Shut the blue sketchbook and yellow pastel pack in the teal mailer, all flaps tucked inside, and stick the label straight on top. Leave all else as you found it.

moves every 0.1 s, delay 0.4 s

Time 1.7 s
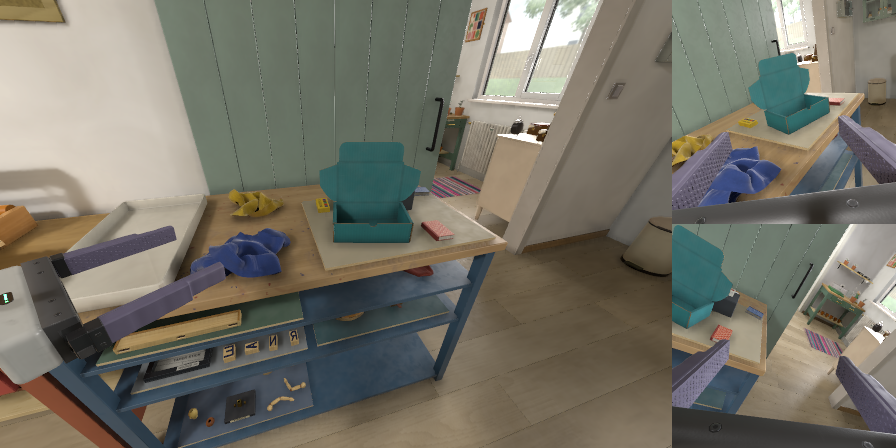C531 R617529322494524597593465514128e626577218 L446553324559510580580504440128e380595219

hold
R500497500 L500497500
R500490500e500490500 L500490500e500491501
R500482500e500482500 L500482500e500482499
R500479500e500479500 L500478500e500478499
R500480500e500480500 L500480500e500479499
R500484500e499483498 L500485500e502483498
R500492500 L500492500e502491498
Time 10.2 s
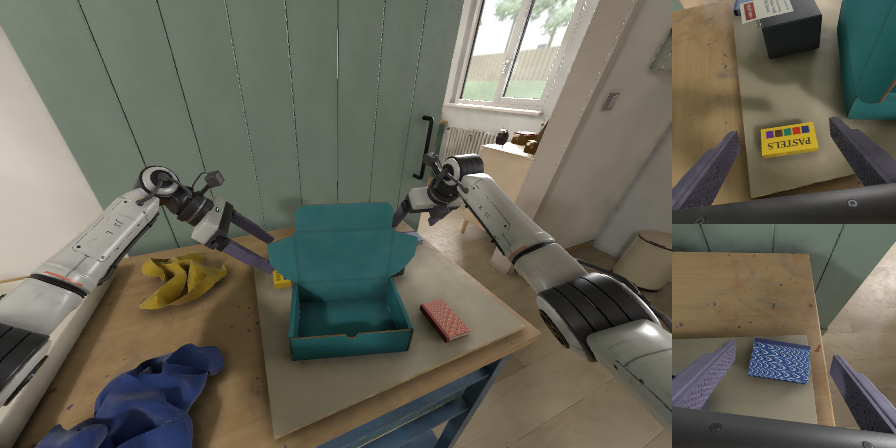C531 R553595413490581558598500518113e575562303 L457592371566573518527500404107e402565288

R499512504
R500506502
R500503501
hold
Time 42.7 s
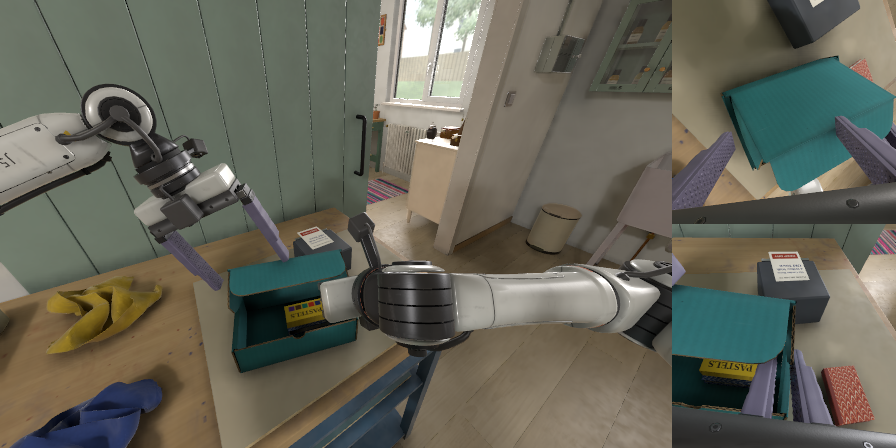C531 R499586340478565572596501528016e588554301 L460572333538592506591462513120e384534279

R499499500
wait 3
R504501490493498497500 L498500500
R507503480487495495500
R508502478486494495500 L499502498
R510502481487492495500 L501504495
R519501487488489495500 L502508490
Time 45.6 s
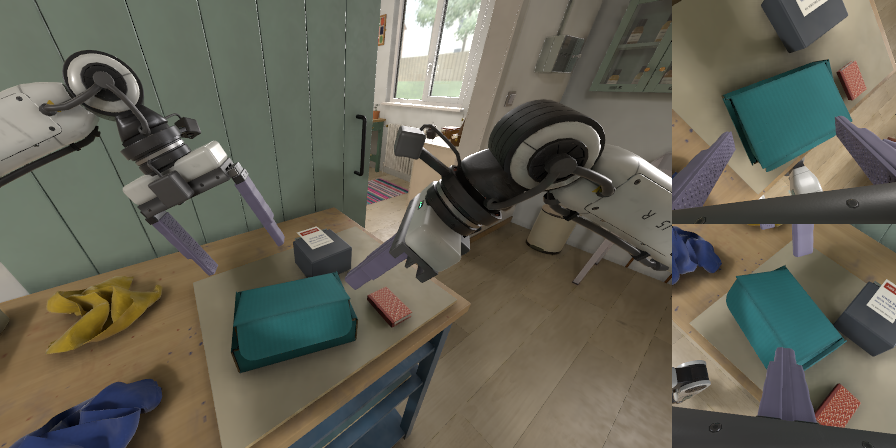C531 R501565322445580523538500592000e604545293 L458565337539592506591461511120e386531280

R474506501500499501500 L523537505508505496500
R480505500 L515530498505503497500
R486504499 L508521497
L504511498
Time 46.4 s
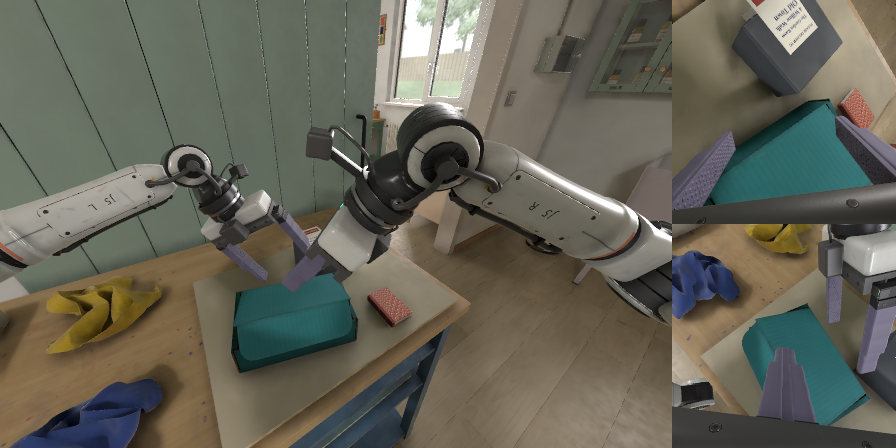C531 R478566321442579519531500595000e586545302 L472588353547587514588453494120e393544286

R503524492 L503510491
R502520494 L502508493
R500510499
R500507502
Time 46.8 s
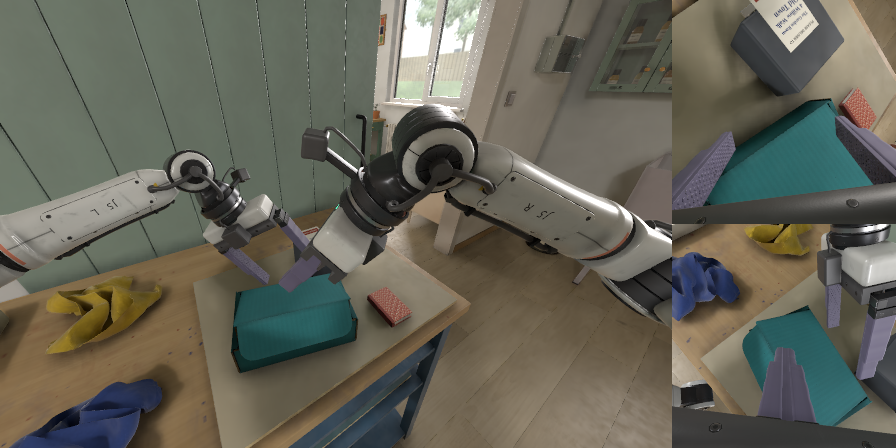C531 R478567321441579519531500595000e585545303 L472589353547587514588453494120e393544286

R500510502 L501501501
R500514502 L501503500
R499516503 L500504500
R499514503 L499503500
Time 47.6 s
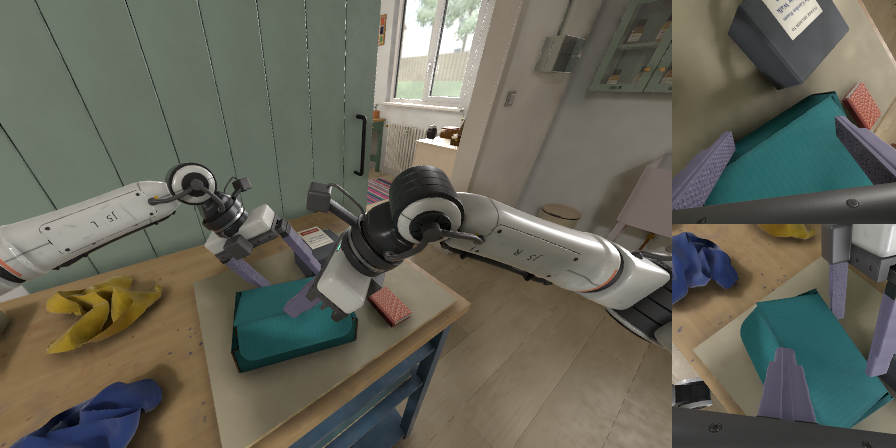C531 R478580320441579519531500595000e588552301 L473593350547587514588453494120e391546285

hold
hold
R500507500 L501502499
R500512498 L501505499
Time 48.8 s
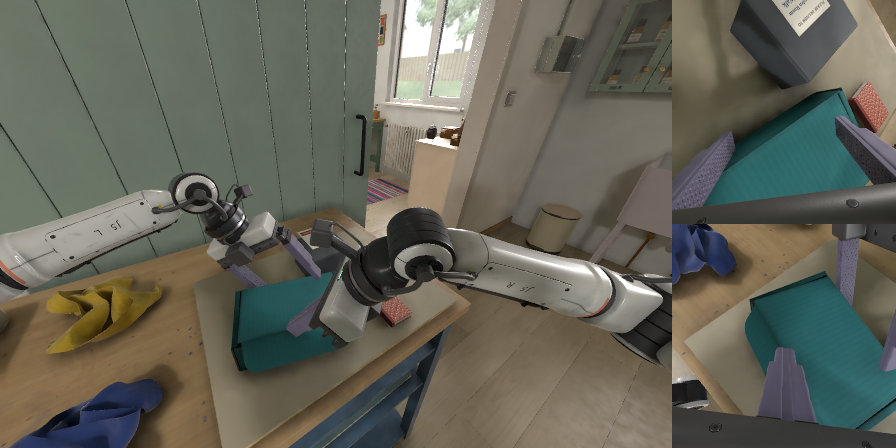C531 R479590319441578520531499595000e590558299 L473597350547587515588453494120e391548285

hold
R501504497
hold
hold
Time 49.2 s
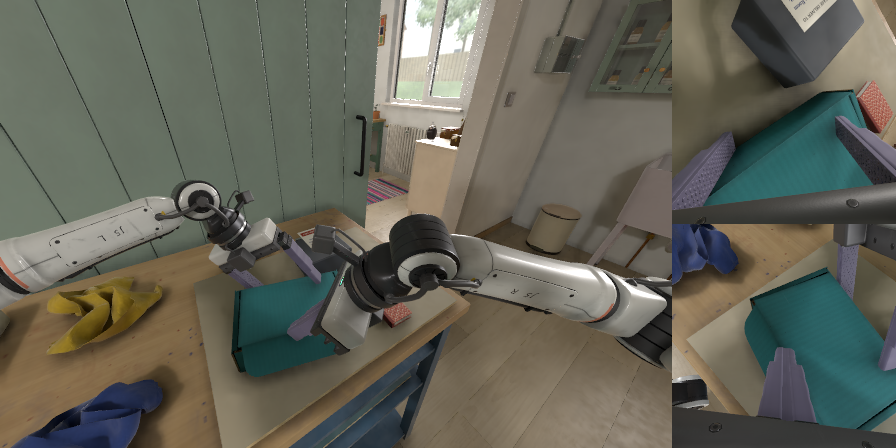C531 R479591318441578520531499595000e591559298 L473600350547587514588453494120e391548285

L496496500
L490492500
R501499497501501502500 L479488498
R503499493502502504500 L469487495
R507500487503503508500 L460491490
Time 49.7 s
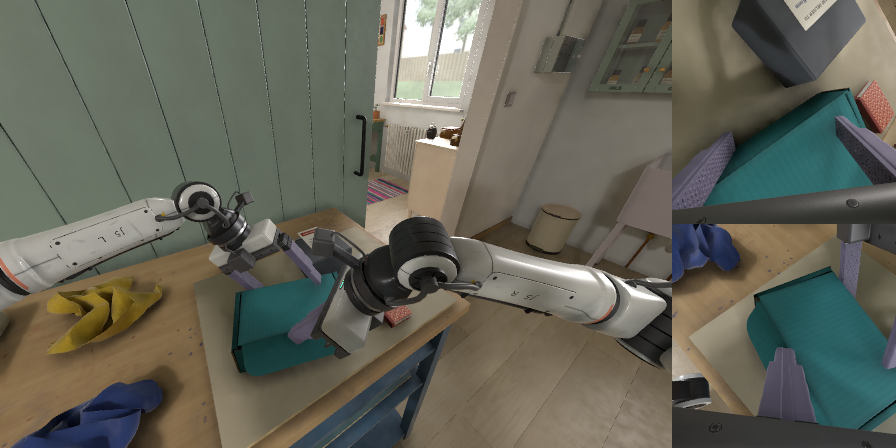C531 R479592317441579519531500595000e591559298 L473600350547587514588453494120e391549285

R509502483505504512500 L456495486500499501500
R511511485506505514500 L460497481502495504500
R512521490506505515500 L467497479504491507500
R512527495505505514500e532525457 L473497479504488510500
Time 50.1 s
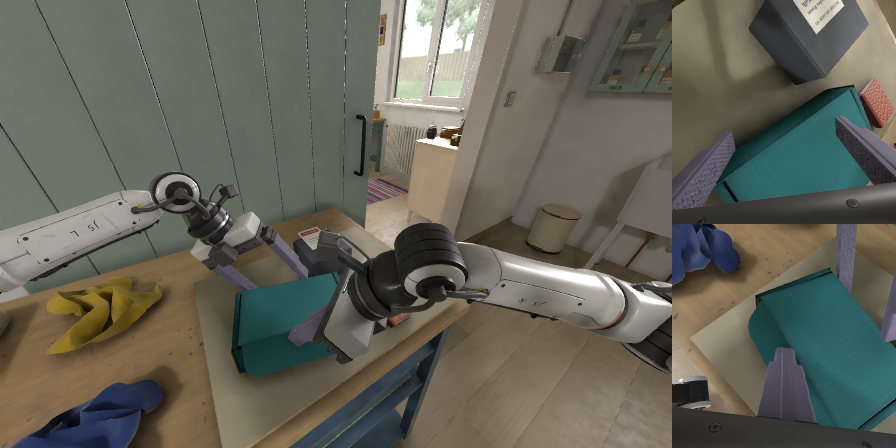C531 R480592315439577521532500595000e593560297 L464595349547587515588453495120e386547281

R511528498505504512500 L478497479504487510500
R508521499504503508500 L479497479505487510500
R505514500502502505500 L479497478505487510500
R502506501 L480499478504488510500
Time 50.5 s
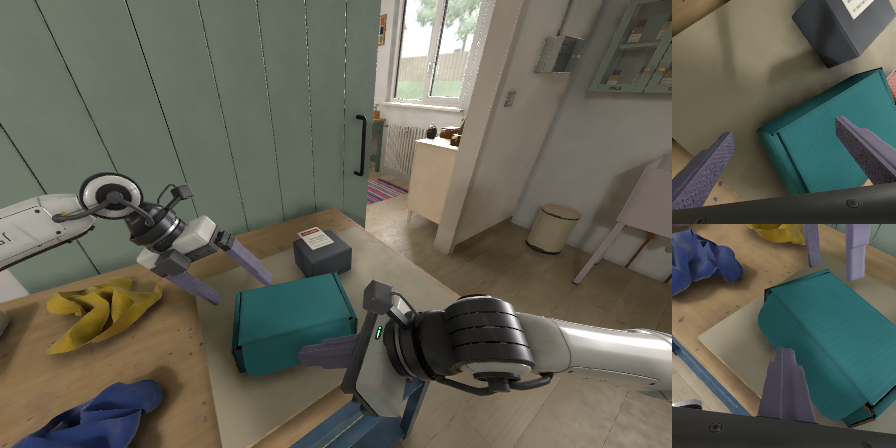C531 R485597310427561531539499592000e607571283 L447593341541589521591458500120e374546268

R501502500 L483502481503489509500
R500500500 L490508489502493506500
L499514497
L502513500
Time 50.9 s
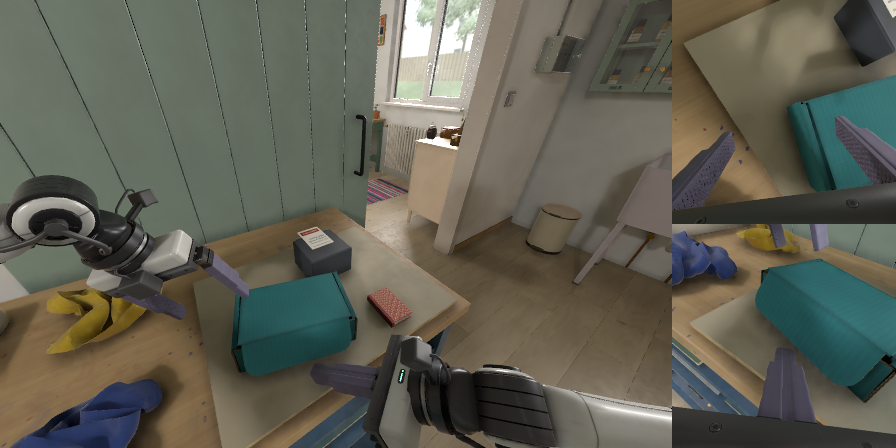C531 R488606309421549538543500590000e615577270 L437592332521591535595472516120e368542258

L502508500
L501504500
hold
hold
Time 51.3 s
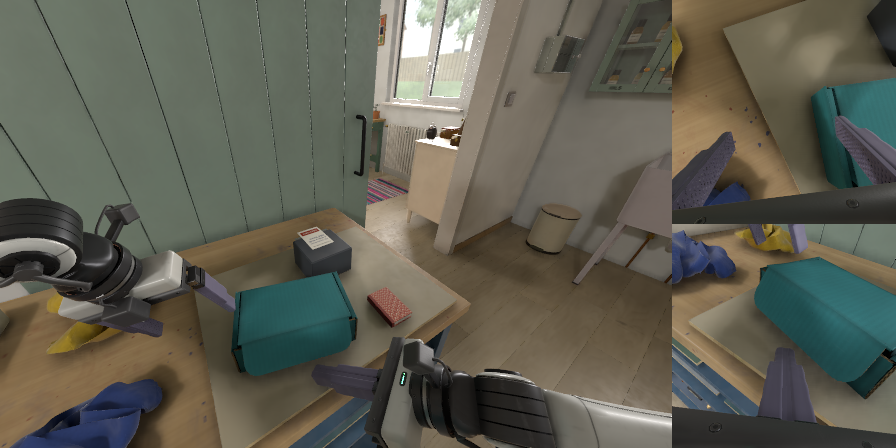C531 R488606309421549538544500590000e615578269 L433595326509591540595480525120e367543255

R499501501500500499500
R498502502499501498500 L500502500
R496504504498502497500
R495505506498503497500
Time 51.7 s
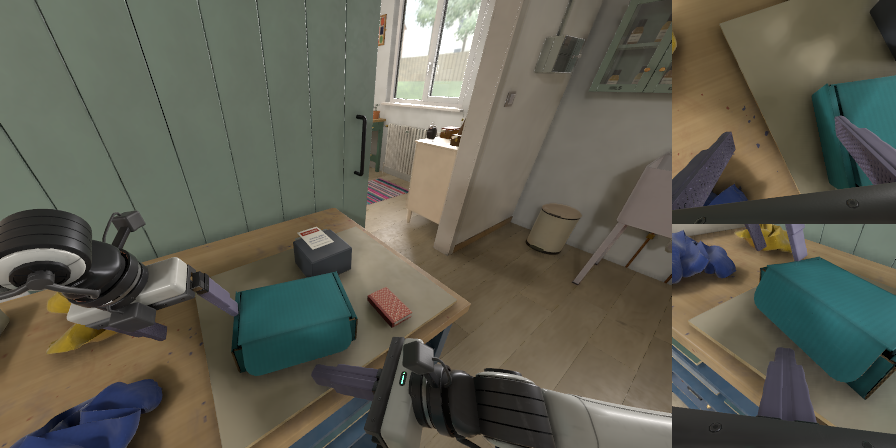C531 R488606309421549538544500590000e615578269 L433597327509591539595480525120e367543255

R496503507499502498500
R498501508
R499500506
R499500504
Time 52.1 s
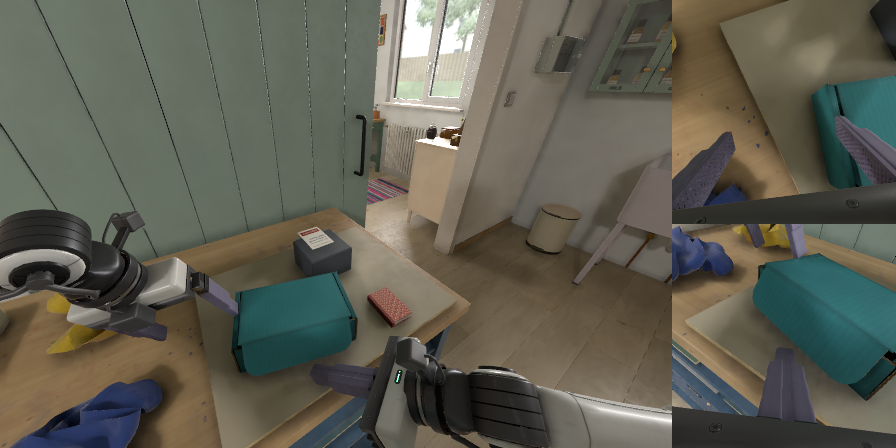C531 R487607310423551538545500589000e613579271 L433597327509591540595479525120e367543255

R499498502
R499496501
R498491500
R498486500500499499500
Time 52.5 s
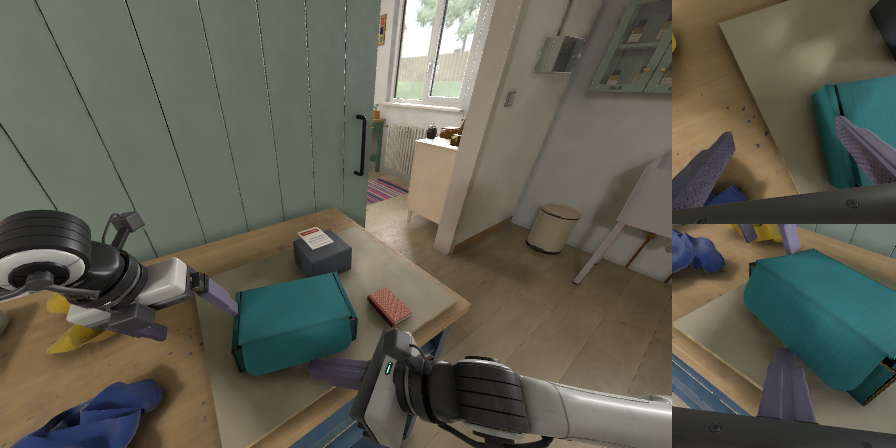C531 R486608313425553539546500589000e611580273 L433597327510591540595479525120e367543255

R499480501499498498500
R499475502499498497500
R499471503498497496500e495476520
R498470504497496495500e495473522
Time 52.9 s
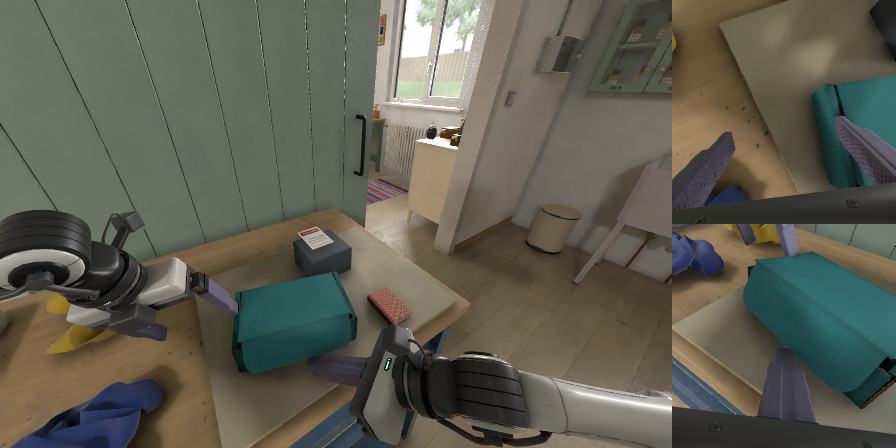C531 R486606313425553539546500589000e610579275 L433597327510591540595479525120e367543255

R498470507497496495500e490471522 Le501496502
R497471509498496494500e489473521
R497475510498496495500e489478517
R497480509498496496500e489483513
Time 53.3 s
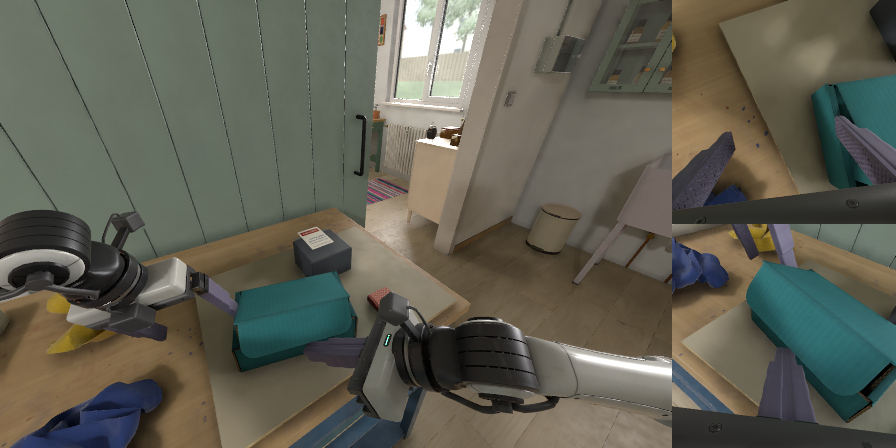C531 R485595314426557536543500590000e609572281 L433597327510591540595479525120e367543255

R499486507499498497500
R499491504499499498500
hold
hold
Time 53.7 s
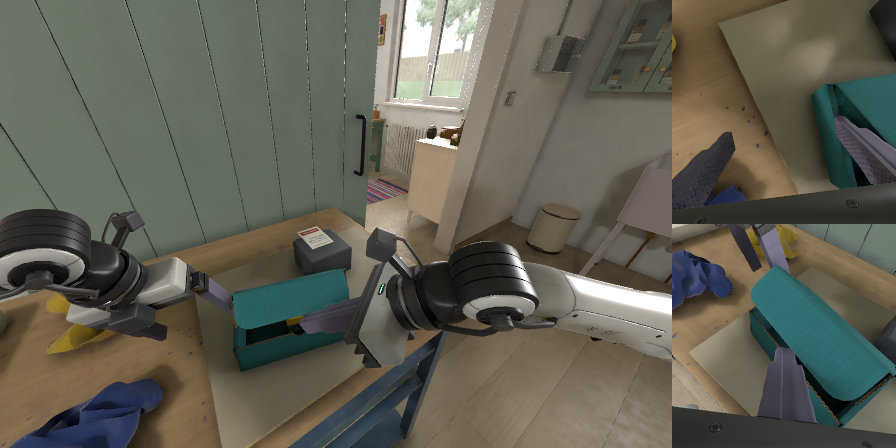C531 R484583317429564529538500593000e604560290 L433597327510591540595479525121e367542255

hold
hold
hold
R500501501
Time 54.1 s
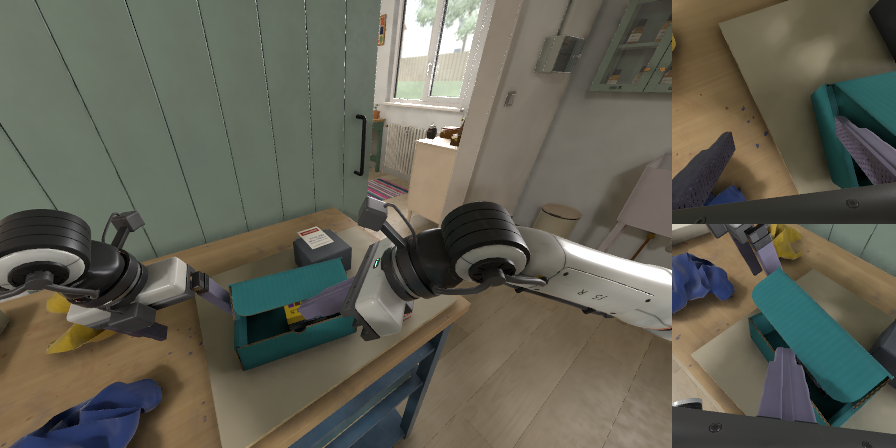C531 R484578319431567526535500594000e602556293 L433597327510591540595479525121e367542255

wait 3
R502500495 L498498500
R505499490 L496494501
R507495483500499498500 L494491507499503498500
R507489481499497495500 L494490513497507494500
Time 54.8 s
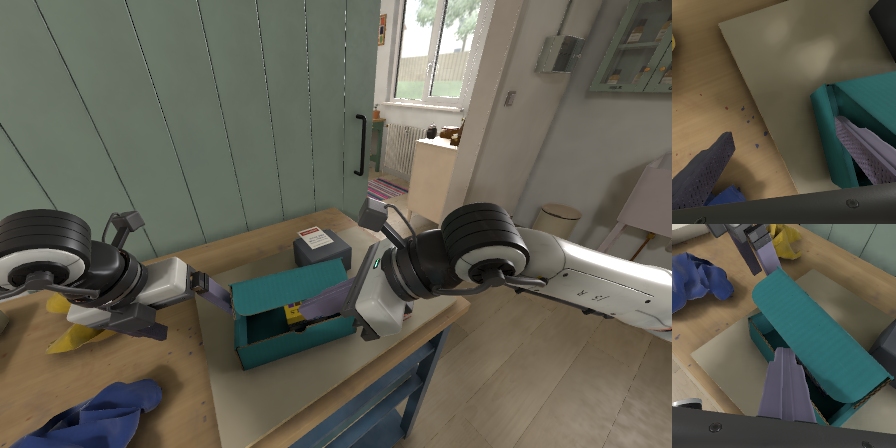C531 R484579319431567526536500593000e602557292 L433597327510591540595479525121e367542255

R497480489497494491500 L494490519496509491500
R487473501496492489500 L495492523495511489500
R483480515496493491500 L496493524494512489500
R485491524498496495500 L499493523495512489500
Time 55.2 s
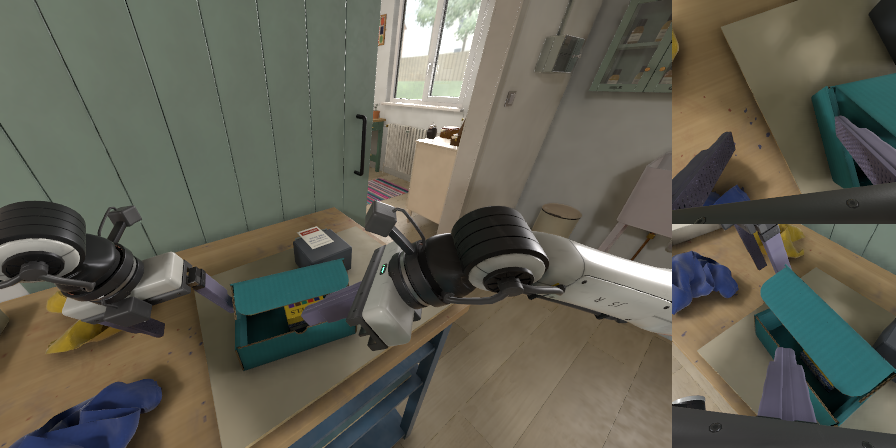C531 R486578314431568526535500594000e604556291 L432595328511592539595478524120e366542254

R490499522 L517496520496510490500
R494501515 L536500517497508492500
R498501508500500500500 L546501515498505495500
L547500515499503497500
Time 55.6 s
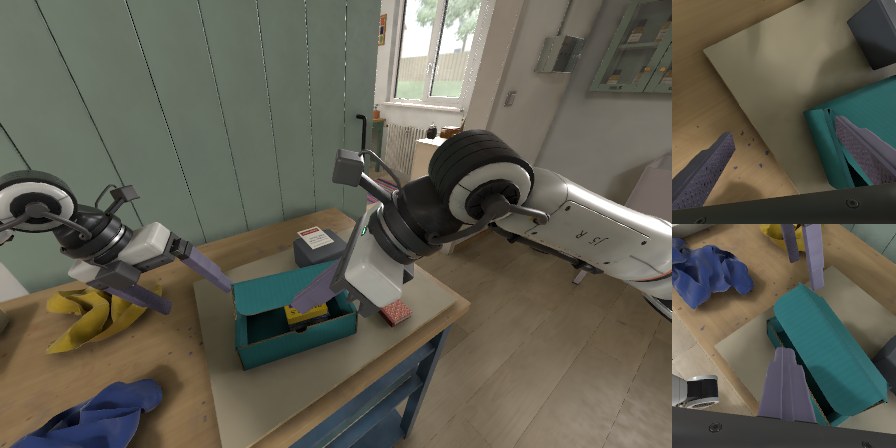C531 R483569315439578516526500597000e593546299 L430591337531591528593465511120e368542257

R500500500 L547500515e524496529
L546501515
L543499514
L537500512
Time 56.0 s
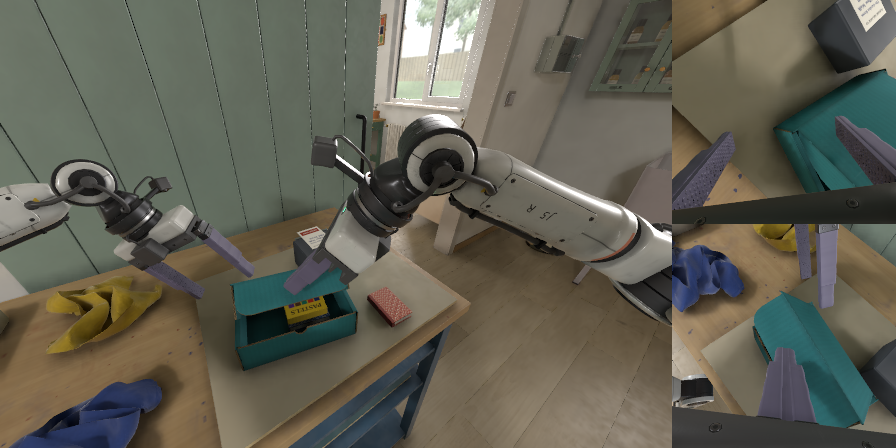C531 R479568321440579515524500597000e588545302 L442590345545587518589454501120e375544269

L526500509
L516500506
L507499503
hold
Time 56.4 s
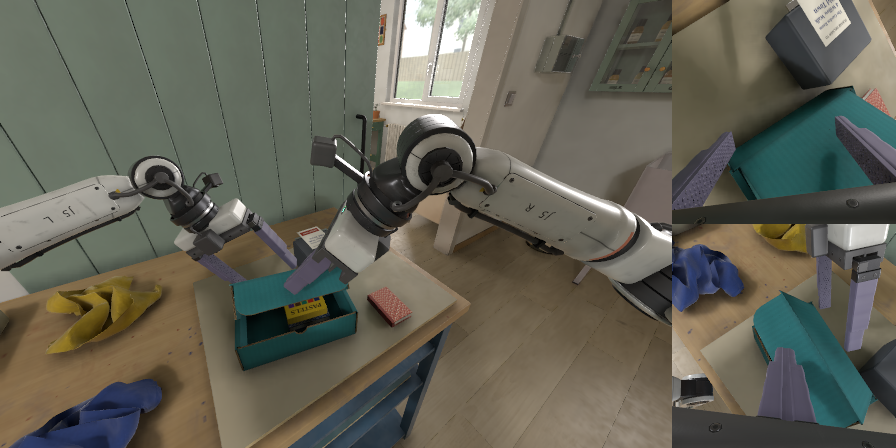C531 R479568322440579515525500597000e588545302 L462590352546587517588453501120e386543281

hold
hold
hold
hold
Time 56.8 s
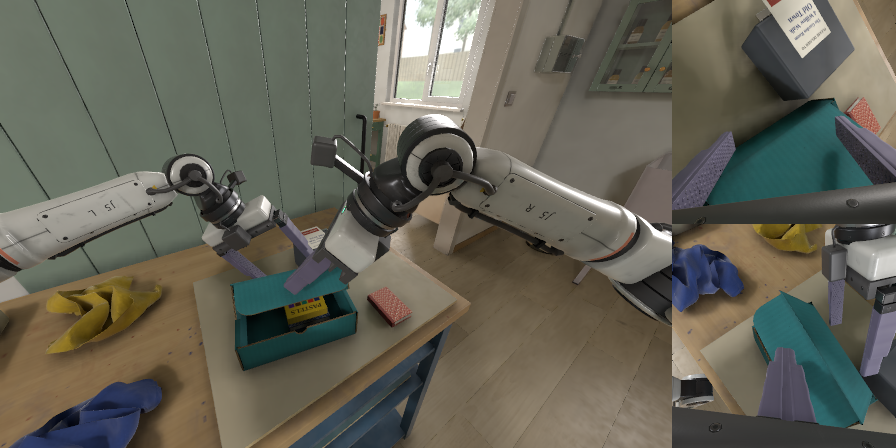C531 R479568322440579515525500597000e588545302 L471590354546587517588453501120e392543286

R500499500
hold
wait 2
R500507500 L502502496
R500513500500501500500 L504503492
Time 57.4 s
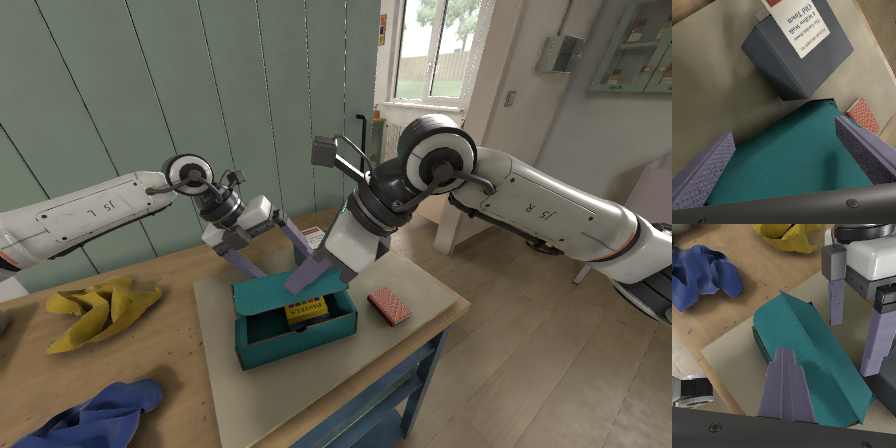C531 R479568322440579515525500597000e588545302 L471590354546587517588453501120e392543286

R500511501 L503502494500501500500
R500507501 L501501498
R500510500 L500502500500500500500
R500515499 L500504500
R500517500 L500504500
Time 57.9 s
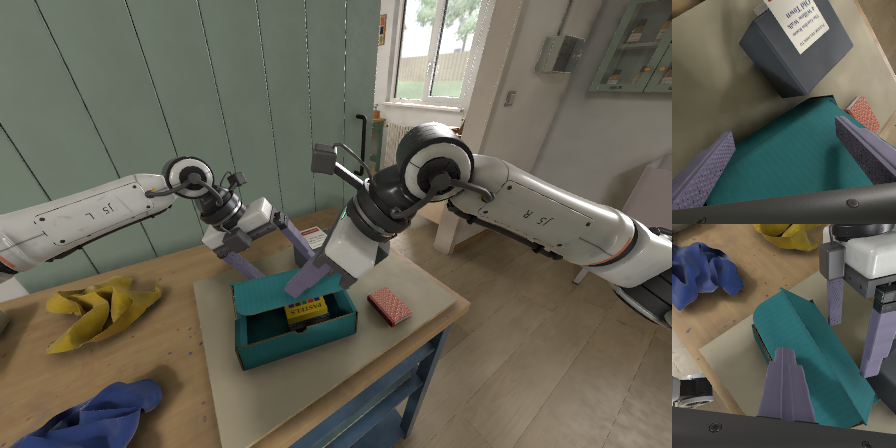C531 R479571322440579515525500597000e588547301 L471591353546587517588453500120e391543285

R499518502 L500504500
R499516503 L500504500
R499512502 L500503500
R500510503 L500503500
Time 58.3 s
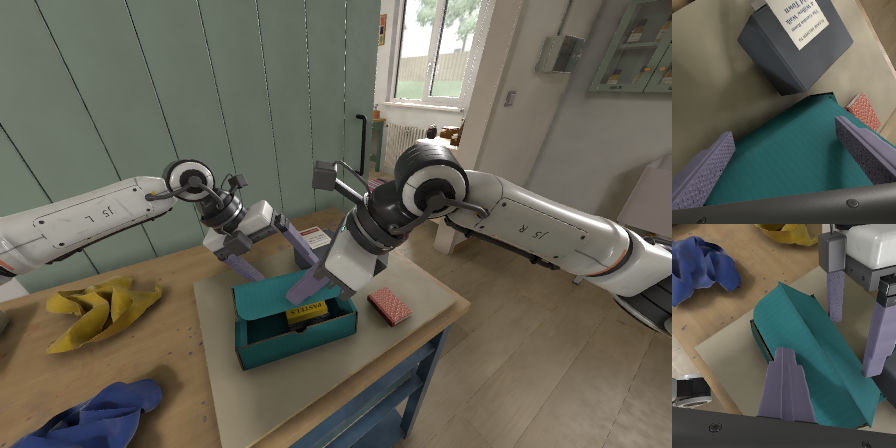C531 R479575322440579516525500597000e589549301 L472592352546587517588453500120e391543285

R500509503 L500503500
hold
R500503502
hold
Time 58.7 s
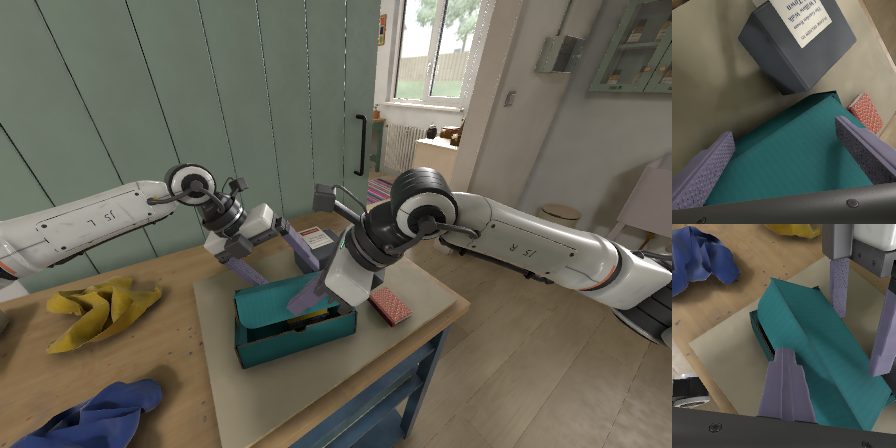C531 R479582322440579515525500597000e590553300 L472593352546587517588453500120e391544285

hold
R500502501 L500501500
R500507500 L500503500
R501512498 L500505500
